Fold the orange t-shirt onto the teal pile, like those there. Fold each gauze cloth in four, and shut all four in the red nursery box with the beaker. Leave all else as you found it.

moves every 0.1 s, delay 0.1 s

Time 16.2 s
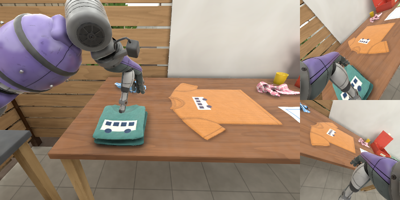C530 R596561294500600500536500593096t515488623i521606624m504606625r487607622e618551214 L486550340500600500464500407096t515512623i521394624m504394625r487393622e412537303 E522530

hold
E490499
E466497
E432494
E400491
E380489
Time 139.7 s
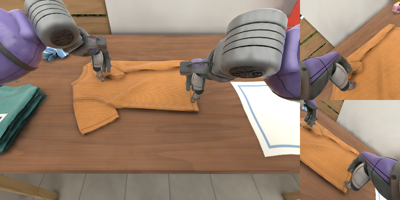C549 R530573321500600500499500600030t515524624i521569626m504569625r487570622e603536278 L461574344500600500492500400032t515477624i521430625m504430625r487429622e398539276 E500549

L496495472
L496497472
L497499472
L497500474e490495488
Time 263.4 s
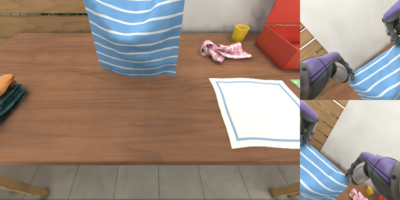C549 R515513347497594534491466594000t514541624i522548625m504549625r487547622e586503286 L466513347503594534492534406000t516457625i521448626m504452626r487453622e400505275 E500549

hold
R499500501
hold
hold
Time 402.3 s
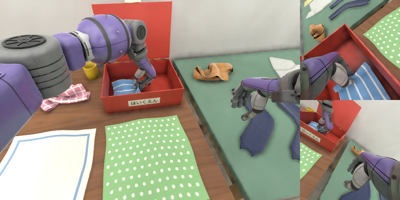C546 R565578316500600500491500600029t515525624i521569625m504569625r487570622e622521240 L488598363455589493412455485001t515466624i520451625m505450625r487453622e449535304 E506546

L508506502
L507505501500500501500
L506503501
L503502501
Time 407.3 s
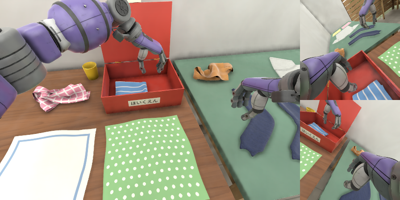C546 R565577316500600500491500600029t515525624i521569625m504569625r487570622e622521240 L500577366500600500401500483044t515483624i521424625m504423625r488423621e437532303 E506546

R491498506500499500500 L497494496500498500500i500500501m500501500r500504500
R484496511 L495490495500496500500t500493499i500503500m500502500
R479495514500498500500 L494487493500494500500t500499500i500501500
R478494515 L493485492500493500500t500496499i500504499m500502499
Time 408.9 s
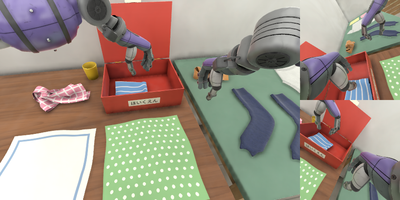C546 R542573331500600499485501599035t515522624i521572625m504572625r487572622e608513265 L490569353500600500418500443035t515478624i521428625m504428625r488427621e412525294 E506546

R490499507500499500500 L493500491500487500500
R490499507 L493500491499487500500
R491499507 L492501491499487500500
R492499506 L492501490500487500500
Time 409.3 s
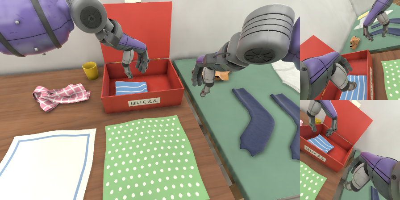C546 R538572334500600500484500599035t515522624i521572625m504572625r487572622e605512268 L487569349500600500430500429035t515478624i521428625m504428625r488427621e408523291 E506546

R492499506500499500500 L493500490500486500500
R492499505 L493500490500485500500
R493499505 L493501491500485500500
R493499505 L492501490500485500500
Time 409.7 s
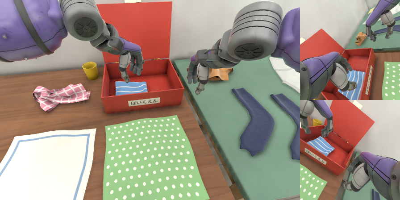C546 R534572336500600500483501599035t515522624i521572625m504572625r487572622e602512271 L484569345500600500446500416035t515478624i521428625m504428625r488427621e405522288 E506546

R494499505 L492501490500484500500e496495497
R494499505500499500500 L492501490500484500500e498494498
R495499504 L493501491499484500500
R495499503 L493502490499483500500
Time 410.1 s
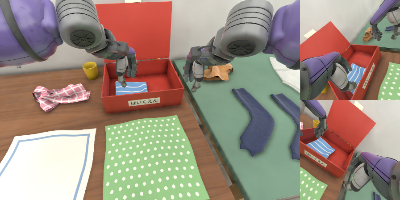C546 R532571339500600499483501598035t515522624i521572625m504572625r487572622e600512274 L481570341500600501467501406035t515478624i521428625m504428625r488427621e403521287 E506546

R496500503 L493502490500483500500
R497500503 L493502490500482501500
R497500502 L492502490500482501500
R498500501 L492502490500481500500
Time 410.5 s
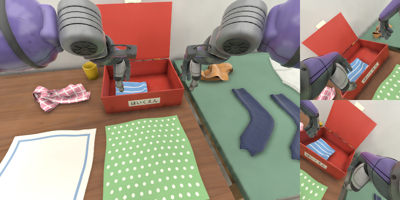C546 R530571340500600499482501598035t515522624i521572625m504572625r487572622e598512275 L478570336500600500492500400035t515478624i521428625m504428625r488427621e403520287 E506546

R498500501 L492502490500482500500e506496503
L494502492499485500500
L496501495499489500500
L498501497
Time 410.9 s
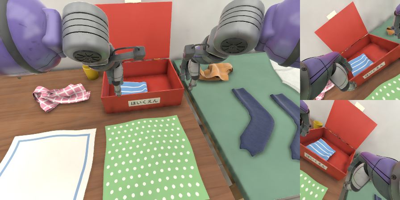C546 R530571340500600500482501598035t515522624i521572625m504572625r487572622e597512276 L475571333500600500515500401035t515478624i521428625m504428625r488427621e405519288 E506546

L500501499500498501500
hold
L500500500
B499500500
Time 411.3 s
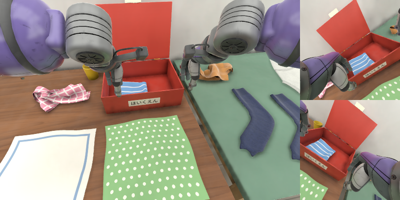C546 R530571340500600500482501598035t515522624i521572625m504572625r487572622e597512276 L475571332500600500518500402035t515478624i521428625m504428625r488427621e406519289 E506546

B492500500
B478500500
R500498498501499500500 L500499498 B461500500
B448500500
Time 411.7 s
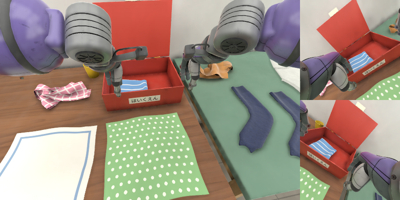C546 R530572340500600499482501598035t515522624i521572625m504572625r487572622e597511276 L474572332500600500518500402035t515478624i521428625m504428625r488427621e406519289 E506546

B442500500
R500500499 B442500500
B446500499
B458500499
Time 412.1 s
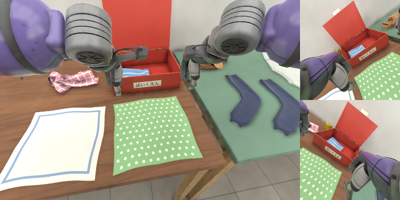C546 R530571340500600500481500598035t515522624i521572625m504572625r487572622e598512278 L475571332500600500518500402035t515478624i521428625m504428625r488427621e406519292 E506546

B472500500
hold
hold
hold
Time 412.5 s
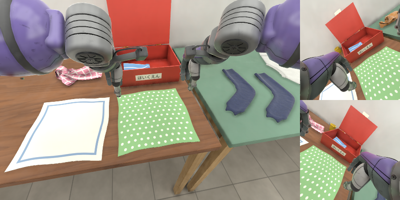C546 R530571340500600501482500598035t515522624i521572625m504572625r487572622e598512276 L475571333500600501518501402035t515478624i521428625m504428625r488427621e406519290 E506546

hold
hold
hold
hold
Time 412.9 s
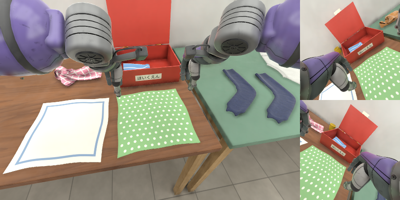C546 R530571340500600500482500598035t515522624i521572625m504572625r487572622e598512276 L474571332500600500518500402035t515478624i521428625m504428625r488427621e406519289 E506546

hold
R500507500 L500507498
R500516499 L500516496
R501527499 L500527495
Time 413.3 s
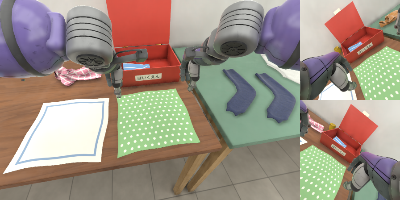C546 R530573340500600500481500598035t515522624i521572625m504572625r487572622e598512276 L475573332500600500518500402035t515478624i521428625m504428625r488427621e406520289 E506546

R501533499 L500533494
R501535498 L501535494
R501533498 L500533494e502513502
R501530499 L500530495
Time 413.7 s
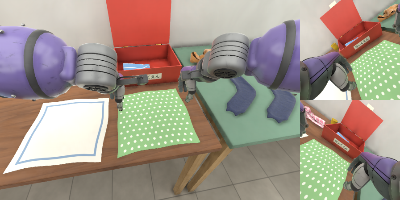C546 R530586339500600500481500598035t515522624i521572625m504572625r487572622e598519277 L475586330500600500518500402035t515478624i521428625m504428625r488427621e406526289 E506546

R500527500 L500526496500500499500
R500524500e496510504 L500524497
R500521499 L500522499
R500518500 L500519500
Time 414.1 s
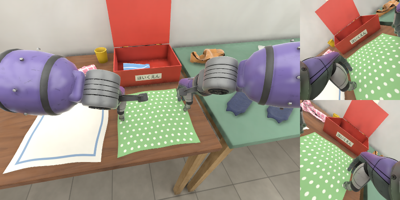C546 R530596339500600500481500598035t515522624i521572625m504572625r487572622e597525278 L475596328500600500518500402035t515478624i521428625m504428625r488427621e406531290 E506546

R501517500 L500517500
R500512500 L500512500
R500509500 L500509500
R500507500 L500507499
